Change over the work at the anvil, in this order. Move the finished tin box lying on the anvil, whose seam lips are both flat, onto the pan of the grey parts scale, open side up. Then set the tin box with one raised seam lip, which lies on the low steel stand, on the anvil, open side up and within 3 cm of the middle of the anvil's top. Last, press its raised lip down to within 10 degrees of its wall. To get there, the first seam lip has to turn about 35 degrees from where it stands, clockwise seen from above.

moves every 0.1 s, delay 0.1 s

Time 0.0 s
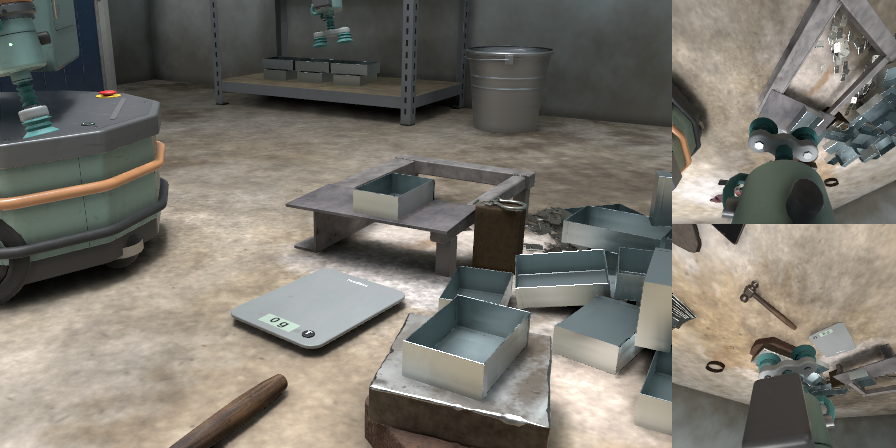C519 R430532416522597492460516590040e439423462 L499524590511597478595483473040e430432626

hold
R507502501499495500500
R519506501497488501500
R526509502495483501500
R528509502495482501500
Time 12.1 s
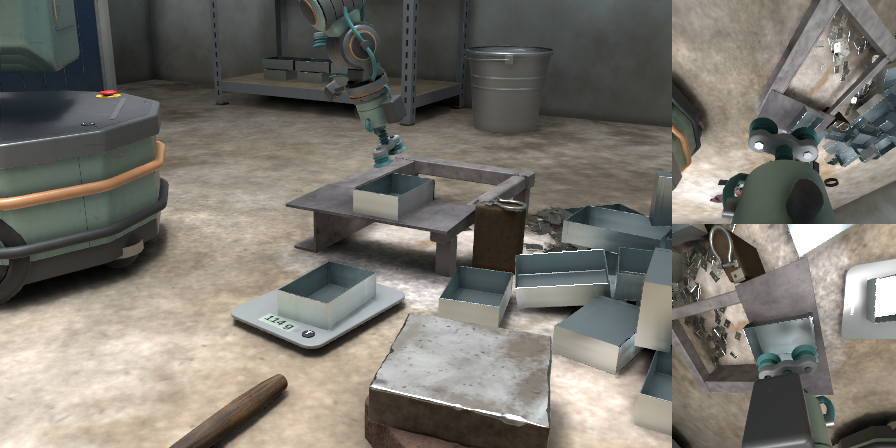C519 R522566531531595506448523418040e460452528 L499524590511597478595483473040e430432626

hold
hold
R502510508497501503500
R505521517493501505500e506523506
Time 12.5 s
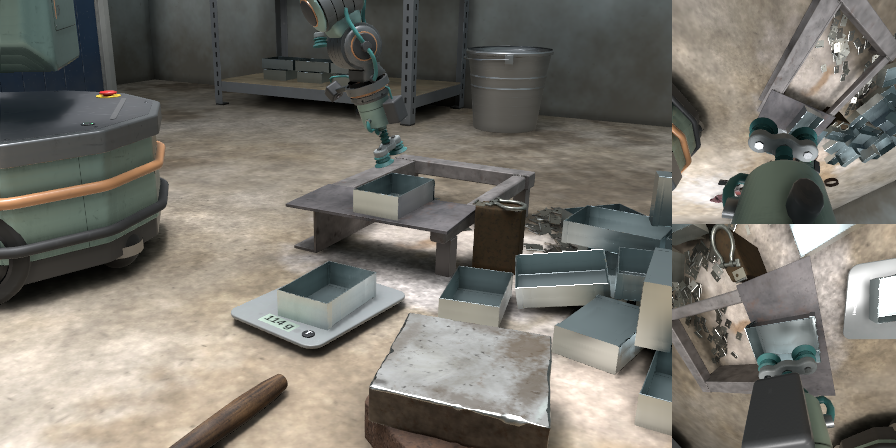C519 R523566531531595506448522418040e460452528 L499524590511597478595483473040e430432626

R506527520492501506500
R505527516492501505500
R501526513492500504500
R498524509492501504500
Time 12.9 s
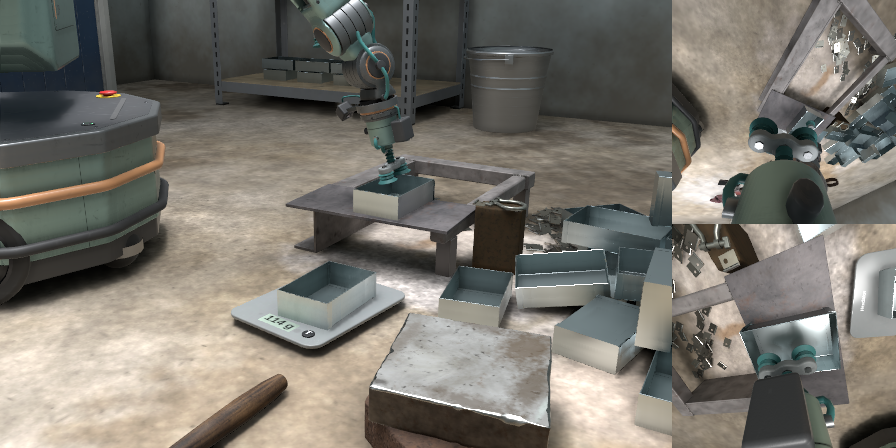C519 R525578539523597494446508417040e462464532 L499524590511597478595483473040e430432626

R497520507492501504500e502526506
R497518507492501504500e500526508
R498516505494501503500e498522507
R499514503497500501460
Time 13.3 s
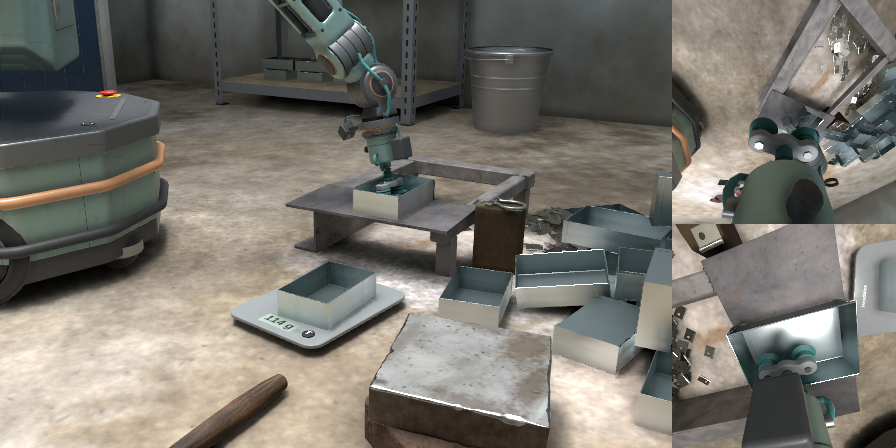C519 R524586542517597483444495417040e462476536 L499524590511597478595483473040e430432626

R499512501499500500500
R499511500
R499508500
hold
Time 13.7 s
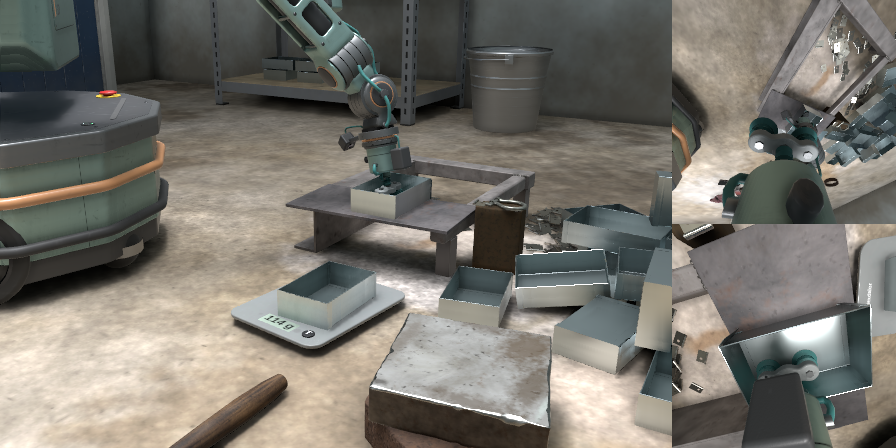C519 R524590542516597481444493417000e462482537 L499524590511597478595483473040e430432626

hold
R499502500
R498490499
R496476498
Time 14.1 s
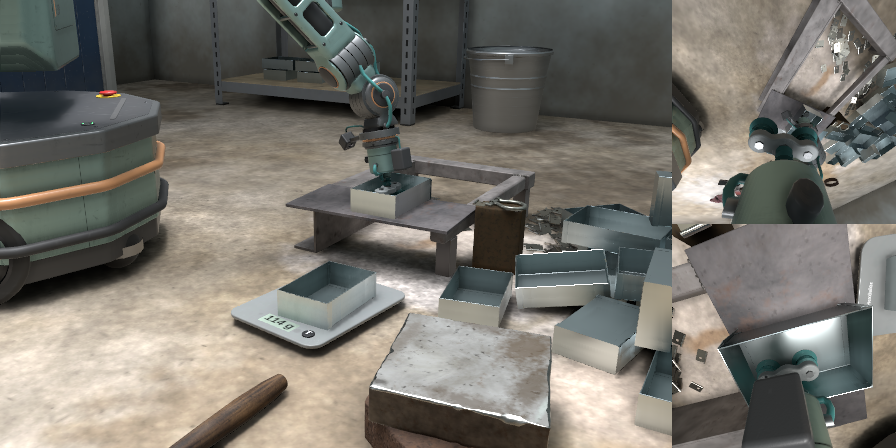C519 R523590542515597482444493417000e462482536 L499525590511597478595483473040e430432626

R496465498e497465499
R496467499
R498479500
R499492500
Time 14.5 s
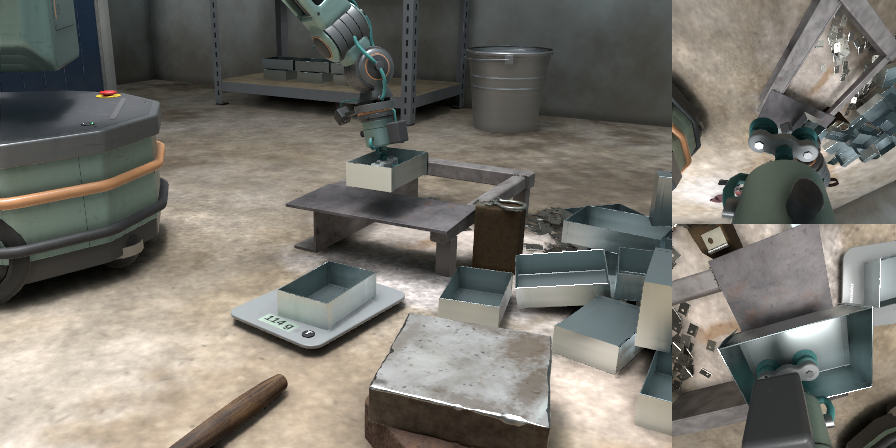C519 R522577542516597482444494417000e461469536 L499524590511597478595483473040e430432626

hold
hold
R501498479498493498500
R501495457498485498500
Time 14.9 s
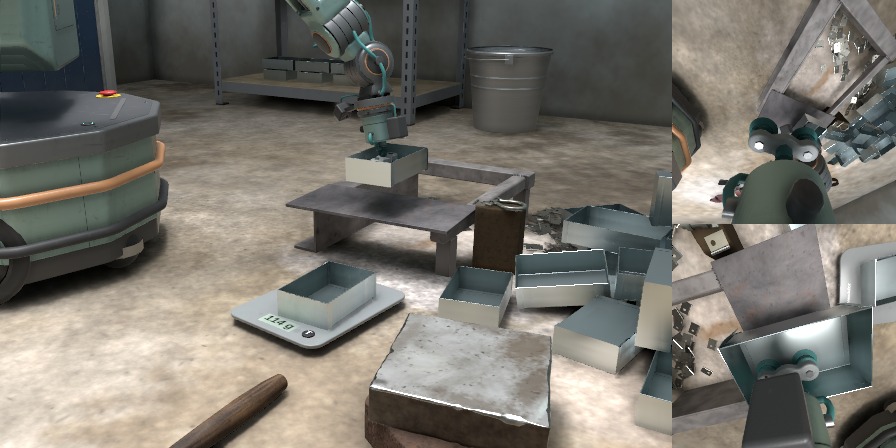C519 R522577541516597482445494416000e461468536 L499524590511597478595483473040e430432626

R501493448498481498500
R500493449498481498500
R500494449498482498500
R501494449498482498500
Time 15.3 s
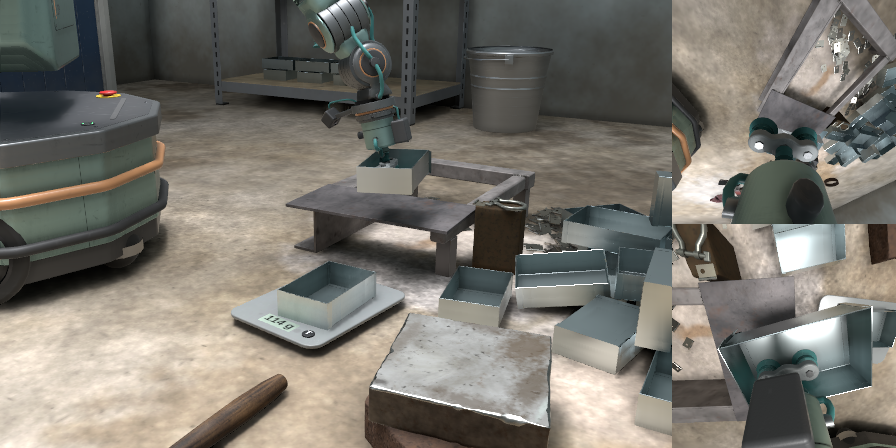C519 R522574519522597487470494405000e463460528 L499524590511597478595483473040e430432626

R501495449497482498500
R501496449497482498500
R501496449498482498500
R501497449498482498500
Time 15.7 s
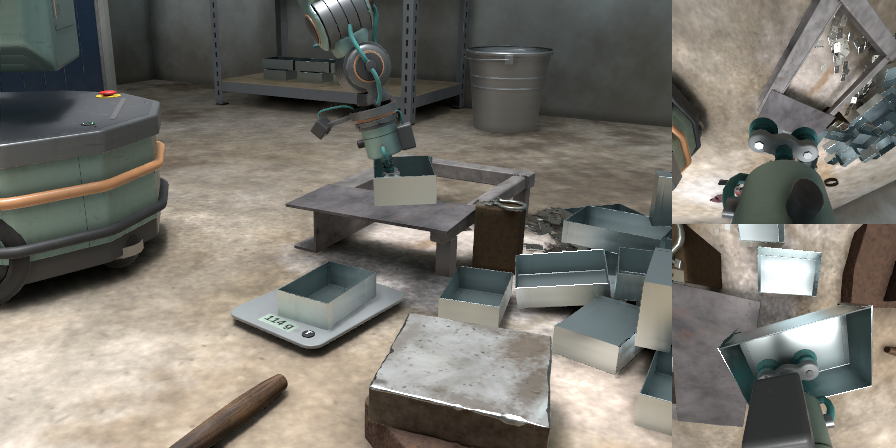C519 R522572498526596491497492400000e465457517 L499524590511597478595483473040e430432626

R500499449498481498500
R500500449498481498500
R501501449498482498500
R501502448498482499500
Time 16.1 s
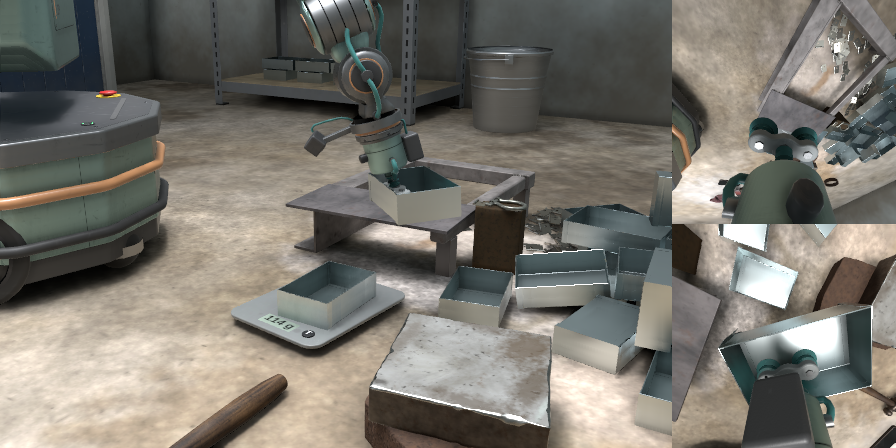C519 R522572476528596497524490404000e468458503 L499524590511597478595483473040e430432626

R501503449499481500500
R501504449499481500500
R500506449499482499500
R500507449500482500500
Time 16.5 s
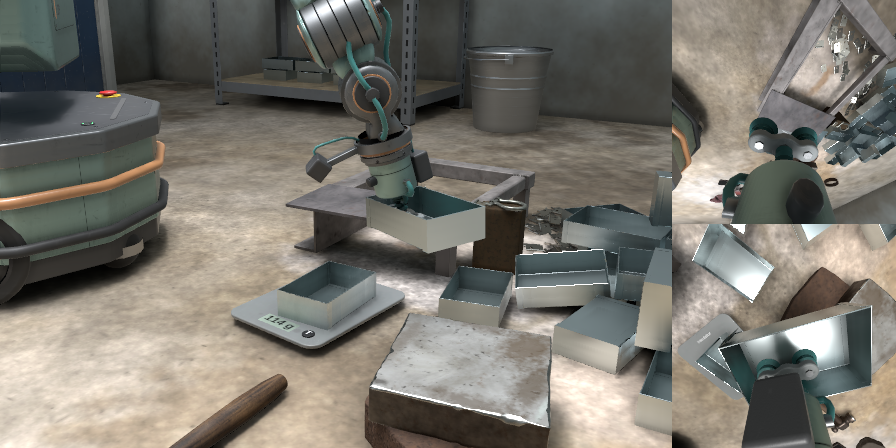C519 R522574454526596503550489414000e469464487 L499524590511597478595483473040e430432626

R501508450500482500500
R501509450500482500500
R501509450500482500500
R501509452501482499500
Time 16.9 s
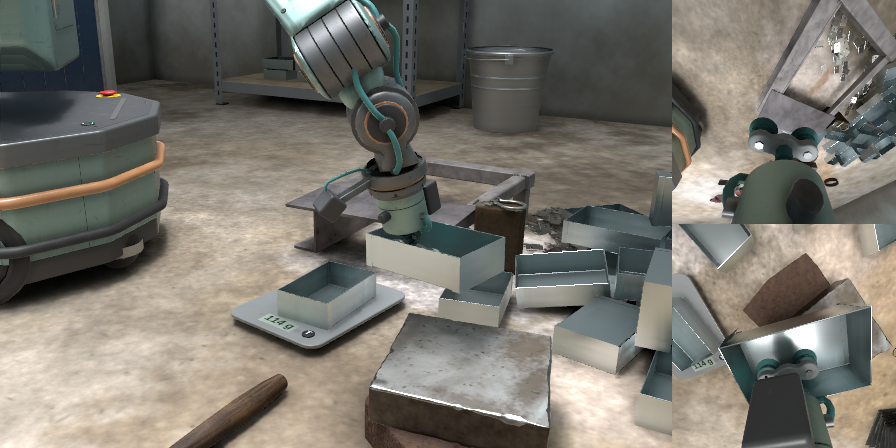C519 R523577432521597510572491431000e467475468 L499524590511597478595483473040e430432626

R501510461501485499500
R501511471501489498500e473547459
R502511476501491498500e471548467
R503515480501494498500e476543479
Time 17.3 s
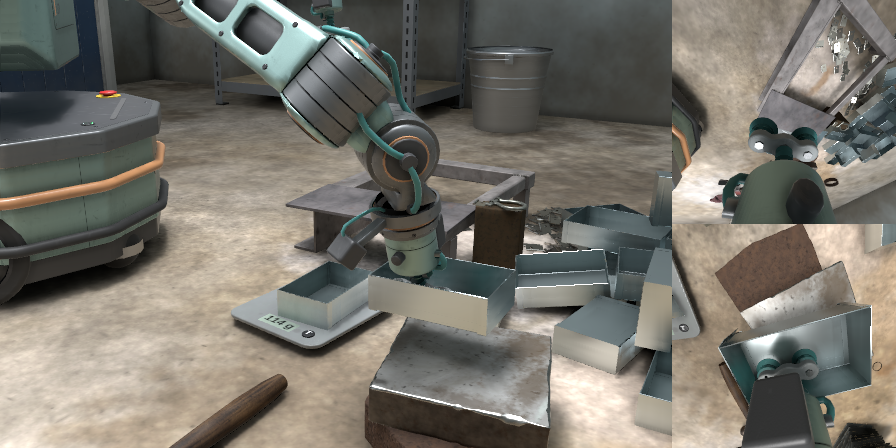C519 R523582417518597514585492448000e458495448 L499524590511597478595483473040e430431626

R504523486e486540495
R503525494e494531505
R502522499e498524508
R502513501e501516507
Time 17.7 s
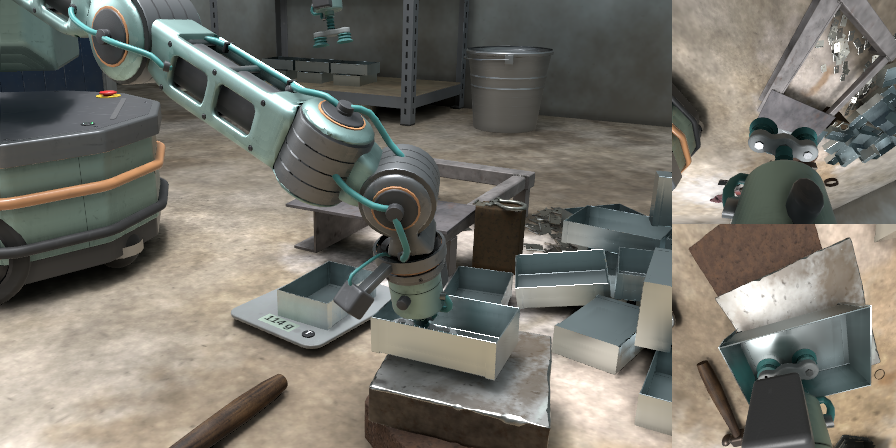C519 R523591412517597516587492451000e450511443 L499524590511597478595483473040e430431626

Re502507504
R501501501
hold
hold
